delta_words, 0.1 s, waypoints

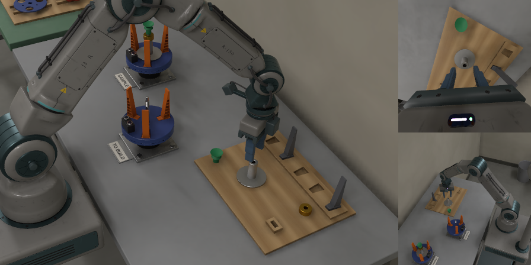R 170 1011 1055, 0 100 0, 52 0 85, 42. Base. Camera 1113, 2 67 74, 100 -4 0

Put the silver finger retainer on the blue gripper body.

R right 2 down 15 tipaway 0 B501500500
